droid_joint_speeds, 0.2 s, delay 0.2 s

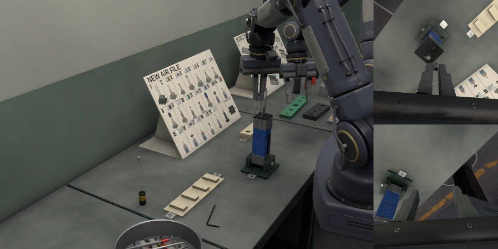R joints 27 10 1 120 -8 58 40, 289 -303 181, -17 30 -94, -86 -50 0, 55. L joints -46 45 4 85 -18 67 -3, 381 -122 247, 0 1 -100, 88 48 0, 9. Torso joints 542. Base. Camera 77 1126 721, 36 -84 -41, -92 -39 -2

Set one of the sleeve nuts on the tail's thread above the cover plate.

[0.00, 0.00, 0.00, 0.01, 0.00, 0.00, 0.00, 0.50, 0.01, 0.09, -0.02, 0.10, -0.03, -0.19, 0.04, 1.00, 0.000, 0.000, 0.000, 0.00]
